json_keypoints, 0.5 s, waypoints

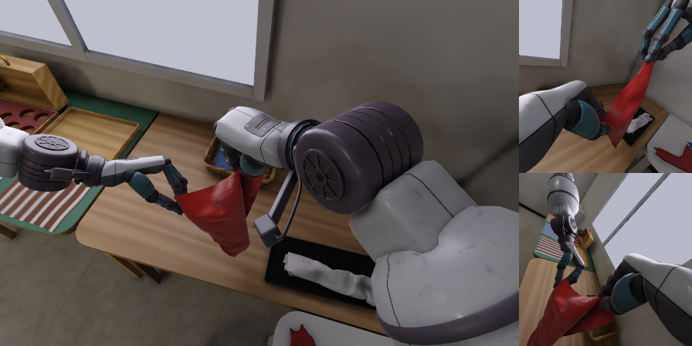R 685 -58 418, 21 18 -96, 32 91 24, 0, tips 20 47 154, 30 63 155, 6 61 155. L 622 63 256, -10 -75 -66, -98 17 -5, 0, tips 20 -51 154, 31 -64 155, 7 -61 154. Base. Camera 447 -191 777, 54 22 -81, 46 -89 7
{"right": {"points": [659.7, -79.7, 532.8, 682.2, -67.2, 415.2, 688.6, -48.9, 420.1], "thumb": [20.3, 47.1, 154.5], "index": [30.3, 63.1, 155.1], "middle": [6.0, 61.0, 154.6]}, "left": {"points": [634.4, 152.9, 334.7, 612.6, 64.8, 255.5, 632.3, 61.3, 256.4], "thumb": [20.4, -51.3, 153.7], "index": [30.9, -63.6, 155.3], "middle": [6.5, -60.6, 153.9]}, "base": [0.0, 0.0, 0.000]}

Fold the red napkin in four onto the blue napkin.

{"right": {"points": [658.7, -81.0, 532.3, 681.2, -68.6, 414.7, 687.7, -50.1, 419.6], "thumb": [22.0, 59.0, 150.7], "index": [29.2, 55.7, 152.5], "middle": [5.6, 58.0, 152.8]}, "left": {"points": [633.5, 152.0, 334.5, 611.4, 64.0, 255.3, 631.7, 60.4, 256.2], "thumb": [23.2, -68.1, 148.0], "index": [29.3, -50.5, 150.5], "middle": [6.7, -57.8, 152.6]}, "base": [-0.1, 0.0, 0.000]}
